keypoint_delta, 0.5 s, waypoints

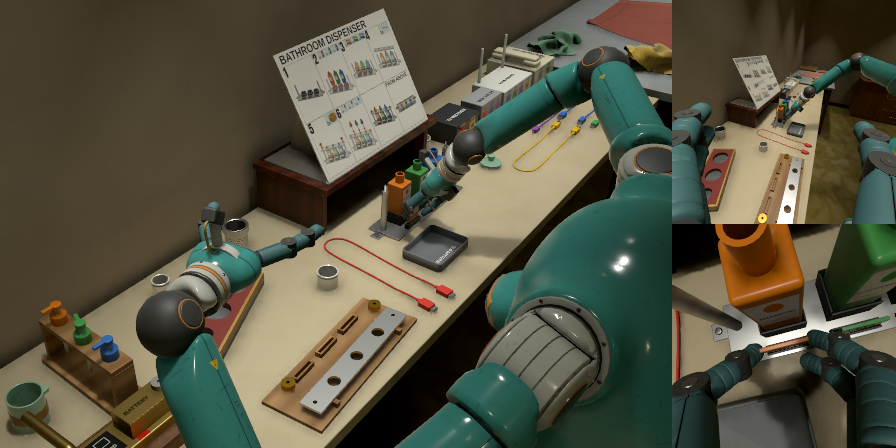R 187 919 1483, -39 86 33, 74 8 67, 36, tips 0 -27 145, 12 28 147, -12 22 145. L -96 547 844, 34 7 94, 94 -5 -33, 126, tips 0 75 145, 12 -74 147, -12 -74 147. Base. Camera 969, 0 54 84, 100 0 0

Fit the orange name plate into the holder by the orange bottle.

R500506501511502509490500490t500505499i500492498m500500500 L500500500 B500500500
